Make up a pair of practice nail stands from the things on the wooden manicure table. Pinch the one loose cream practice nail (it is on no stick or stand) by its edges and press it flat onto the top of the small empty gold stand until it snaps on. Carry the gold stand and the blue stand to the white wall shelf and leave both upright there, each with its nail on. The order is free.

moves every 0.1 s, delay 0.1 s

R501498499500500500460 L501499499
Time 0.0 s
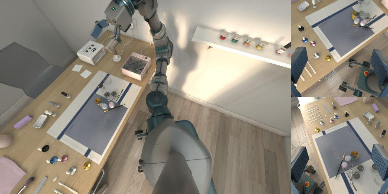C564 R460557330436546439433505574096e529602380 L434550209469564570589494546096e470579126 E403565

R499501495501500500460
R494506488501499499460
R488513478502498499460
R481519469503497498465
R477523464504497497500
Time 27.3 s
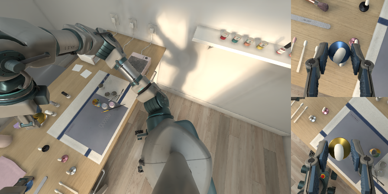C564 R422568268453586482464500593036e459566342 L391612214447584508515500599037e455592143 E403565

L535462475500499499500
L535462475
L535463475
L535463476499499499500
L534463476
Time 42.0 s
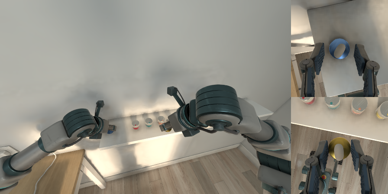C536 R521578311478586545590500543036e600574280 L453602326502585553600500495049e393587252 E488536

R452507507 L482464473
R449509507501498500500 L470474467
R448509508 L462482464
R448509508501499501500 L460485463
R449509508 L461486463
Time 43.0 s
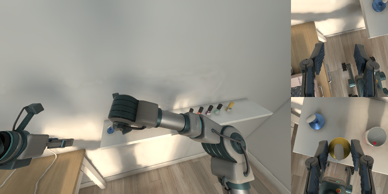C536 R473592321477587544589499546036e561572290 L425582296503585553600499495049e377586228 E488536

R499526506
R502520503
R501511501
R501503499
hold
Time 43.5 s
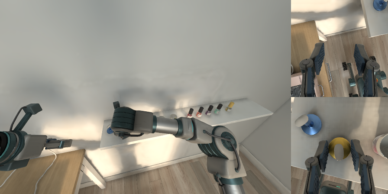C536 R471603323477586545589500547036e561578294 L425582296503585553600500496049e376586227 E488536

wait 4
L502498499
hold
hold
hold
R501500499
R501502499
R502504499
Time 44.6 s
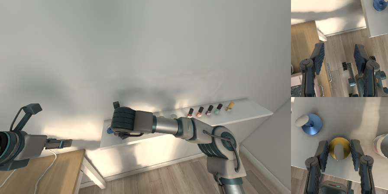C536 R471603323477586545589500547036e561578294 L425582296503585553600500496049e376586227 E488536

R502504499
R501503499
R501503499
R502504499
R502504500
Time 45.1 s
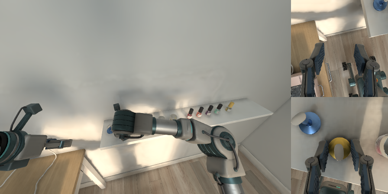C536 R471606323477586545588500547036e561579294 L425582296503585553600500496049e376586227 E488536

R502498499
hold
hold
hold
hold
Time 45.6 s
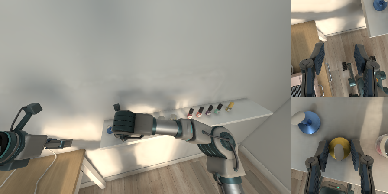C536 R471606323477586545588500547036e562579294 L425582296503585553600500496049e376586227 E488536

hold
R501499500500500500512
hold
hold
hold
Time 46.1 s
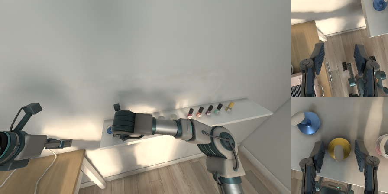C536 R471607323477586545589500547048e561580294 L425582296503585553600500496049e376586227 E488536

R502495498
R503487496
R506477492
R511465488
R519460484
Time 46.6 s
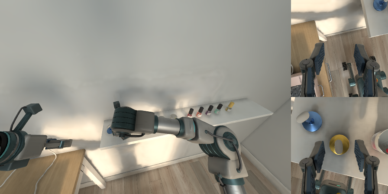C536 R473600321477586545588500547048e562577293 L425582296503585553600500496049e376586227 E488536

R533468482
R545477482
R551483483
R551485483
R550486483
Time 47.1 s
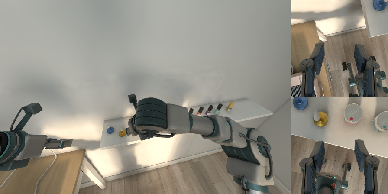C536 R490587313476586545588500547048e577572289 L425582296503585553600500495049e376586227 E488536

R544487485
R533491489
R521494492e516501494
R510497496
hold
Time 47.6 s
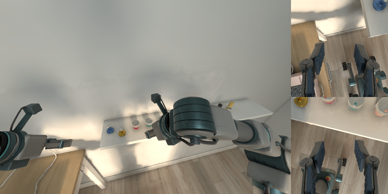C536 R510581306476586545588500547048e592573284 L425582296503585553600500496049e376586227 E488536

hold
hold
hold
hold
hold
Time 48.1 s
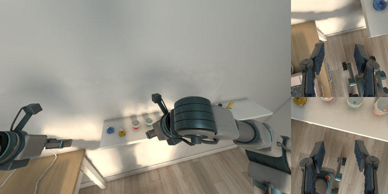C536 R511582306477586545589500547048e593573284 L425582296503585553600500496049e376586227 E488536

hold
hold
hold
hold
hold
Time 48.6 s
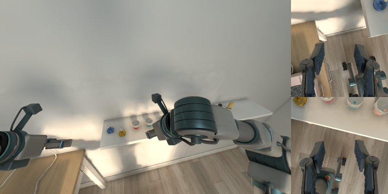C536 R511582306477586545589500547048e593573284 L425582296503585553600500496049e376586227 E488536

done
